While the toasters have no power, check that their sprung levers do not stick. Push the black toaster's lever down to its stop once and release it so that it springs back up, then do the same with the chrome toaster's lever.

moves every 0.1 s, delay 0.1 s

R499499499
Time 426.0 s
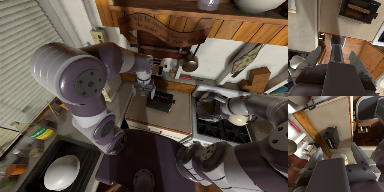C556 R582620312480590538466530411094e553528251 L501620337500600500597501475094e469529286

R499502499 L499502499
R500508500e500508500 L499508499e500508499
R500516500e500517500 L499515499e499517499
R499522500e500522500 L500522500e500522500
R499526499e502522502 L500527500e502522503
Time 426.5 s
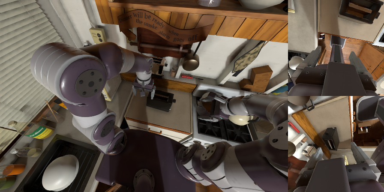C556 R582620312480590538466530411094e554528251 L502621337500600500597501475094e470529286

R500524499e502521502 L499525500e501521502
R500520500e500521500 L499520500e500521499
R499519500e499521499 L500519499e499521499
R499521499e500521500 L500521499e500521500
R499521499e500521500 L499520499e500521500
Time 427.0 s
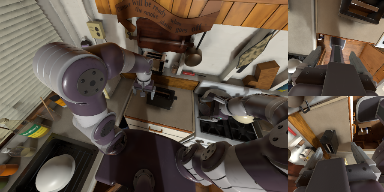C556 R582621312480590538466530411094e554528251 L502622337500600500597501475094e470529286

R500519500e499521499 L499519500e499521499
R500514500e497521497 L499515500e498521497
R499507499e497514497 Le498513497
L499501499
hold
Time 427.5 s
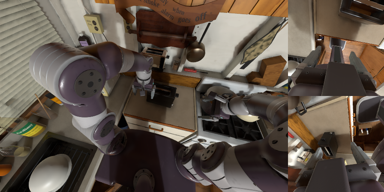C556 R582619312480590538466530411094e553528250 L501620337500600500597500475094e469529285

hold
R500500500
R500500501500500500460
R497505509502498498460
R494511521505496495460
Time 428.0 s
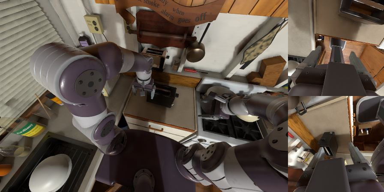C556 R581620314480590539467531411054e554528251 L501620337500600500597501475094e469529286

R492518534508493492460
R490522544511491490460
R489524548512490489500
R488524548513491489500
R488524547513491489500
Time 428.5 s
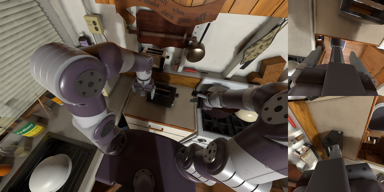C556 R577632336488585552488551415000e562532266 L501620337499600500597501475094e469529285

R489524545512491489500
R490521539511492490500
R491516531509493492500
R495508518506496495500
R498502506
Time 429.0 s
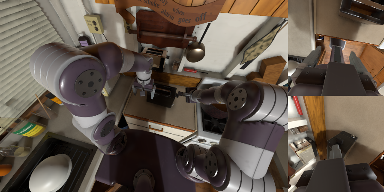C556 R572643355493577563508563423000e563544277 L501620337500600500597501475094e469529285

hold
hold
hold
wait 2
R499498500
hold
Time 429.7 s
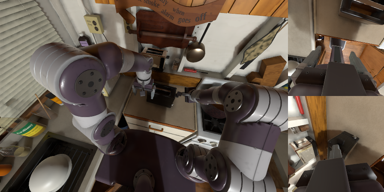C556 R572643355493577564508564424000e563545276 L501620337500600500597501475094e469529285

hold
R500499499
hold
R499501502
R497504509500499500500
R496509516
R496516519500499500500
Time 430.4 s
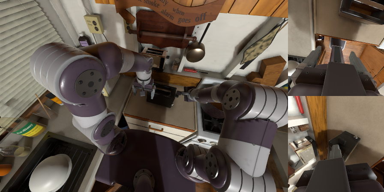C556 R571644359493577564509564424000e563547280 L501620337500600500597501475094e469529286

R497521516
R498523508
R499524502
R499524499 L500499498
R500524498e502519508
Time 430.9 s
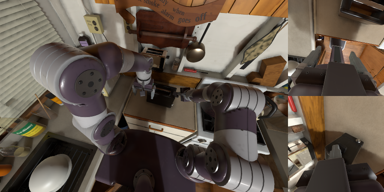C556 R571657364492577563509564424000e564558287 L501620337500600500597501475094e469529285

R500525498
R500525498
R500521498
R500516498
R500511497
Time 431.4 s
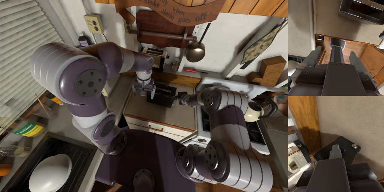C556 R571668364492576564509564424000e565567290 L502620337500600500597500475094e469529285

R500507497
hold
hold
R500492497
R500478497
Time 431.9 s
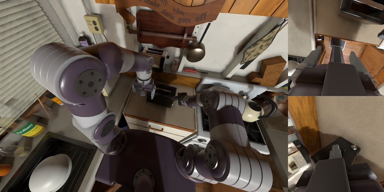C556 R571668364492576564509565424000e565566290 L502620337500600500597501475094e469529285

R500461499
R499453502501500500500
R496455515503500500500
R494461531505501500500
R491467543508502501500
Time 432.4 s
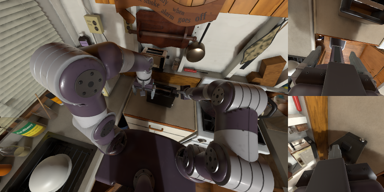C556 R569647371493574567509567427000e563552288 L502620337500600500597501475094e469529286

R490471549510502501500
R490473551510502501500
R490474550510502501500
R490473550511502501500
R491472550511502501500
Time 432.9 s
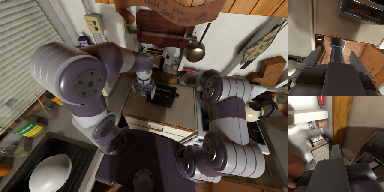C556 R565634397494562579505579439000e560557297 L502620337499600500597501475094e469529285

R491472549511502501500
R491472550511502500500
R490472550511502500500
R491473548510502501500
R492476541509502501500
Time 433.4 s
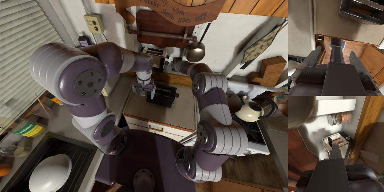C556 R560620424496547588502588453000e558565310 L502620337500600500597501475094e469529285

R494481532508502501500
R497487517
R500493505
hold
hold
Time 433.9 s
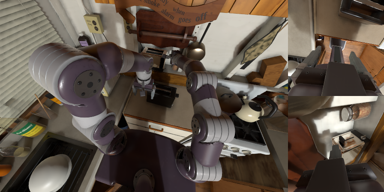C556 R558615433498541591501591459000e557569315 L501620337500600500597501475094e469529285

hold
hold
hold
hold
Re500506499 Le500499501
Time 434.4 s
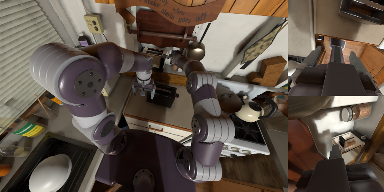C556 R558616433498541591501591459000e557569314 L501620337500600500597500475094e469529285

hold
hold
Re500507499 Le501500500
hold
hold
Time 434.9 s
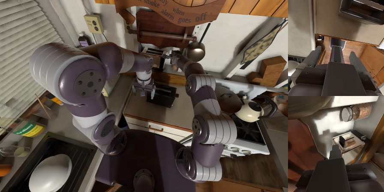C556 R558616433498541591501591459000e557572314 L502620337500600500597500475094e469529285

Re500507499 Le499500501
hold
R500500502
R500502510
R500504519e500513518
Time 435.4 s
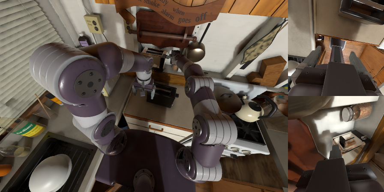C556 R558616435498541591501591459000e557575316 L502620337500600500597501475094e469529285

R499506527e501516526 Le501500502
R499509528501499500500e501519527 Le501501501
R499516519e501524519
R500519510e500526511
R500521503e500525506 Le500500501
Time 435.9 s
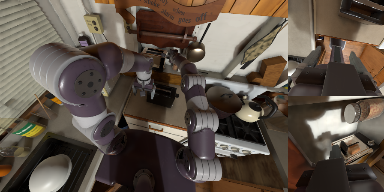C556 R558622446497541591501591459000e557582324 L502620336500600500597501475094e469529284

R500523500e500525503 Le502500501
R500524499e500526502 Le501500502
R500525498e500525501 Le501500501
R500521498e499519501
R500516498e499515501 Le500501500
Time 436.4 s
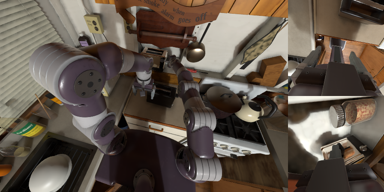C556 R558635447497540591501592460000e558596326 L501620337500600500597500475094e469529285

R500511498e500510502
R500507498e500505501
Re500502501
hold
hold
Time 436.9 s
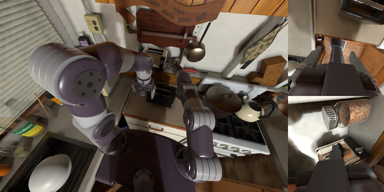C556 R558637447497540592501592460000e558599327 L502619337500600500597500475094e469529285

hold
R500505498
R500507498
hold
hold
R500497498
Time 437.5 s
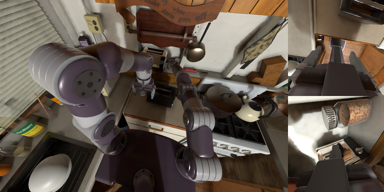C556 R558637448497539592501592461000e558600327 L502619337500600500597500475094e469529285

R500487498
R500473498
R500464497
R500461494
R500464490
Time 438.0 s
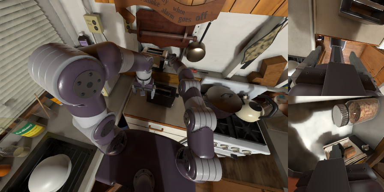C556 R558626447497540591501592460000e557586326 L501619337500600500597500475094e469529284

R501472479
R502481467
R502488465
R501494470
R501498483
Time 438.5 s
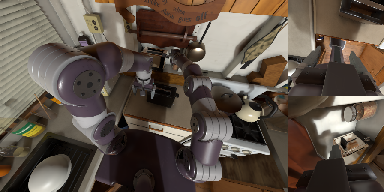C556 R558615435497540592501592460000e557576313 L501619337500600500597500475094e469529285

hold
hold
hold
hold
hold
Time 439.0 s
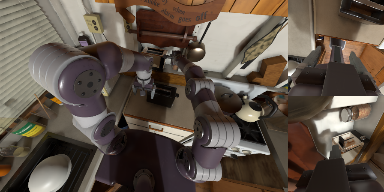C556 R559615432497541591501591459000e557575311 L501619337500600500597500475094e469529284

R500498497
R500498496
hold
hold
hold
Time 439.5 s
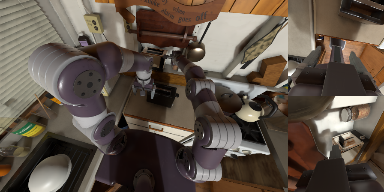C556 R559615431497541591501591459000e557575311 L501619337500600500597500475094e469529285

R500496485498500499540
R501492471495500499540
R501487457493500500540
R502486449492500500540
R502488452493500500540
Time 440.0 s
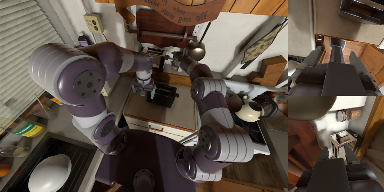C556 R559611416497548588502588452081e557561299 L501619337500600500597500475094e469529285

R502491463494500500514
R502496480
R501499493
hold
R500500499499500500500
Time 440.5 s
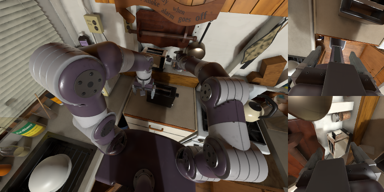C556 R559608406497552585502585448094e557554292 L502619337500600500597500475094e469529285

R500499498
hold
hold
hold
hold
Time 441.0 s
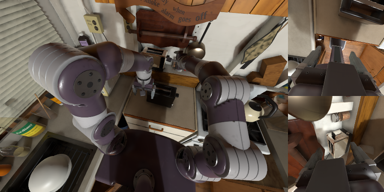C556 R559608406497553585502585447094e557553292 L502619337500600500597500475094e469529285

hold
hold
hold
hold
hold
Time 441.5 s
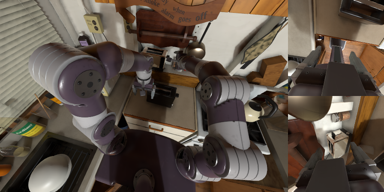C556 R559609406497553585502585447094e557553292 L502619337500600500597500475094e469529285

hold
hold
hold
hold
hold
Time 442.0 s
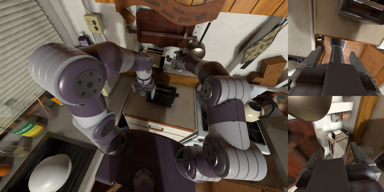C556 R559609406497553585502585447094e557553292 L502619337500600500597500475094e469529285

done
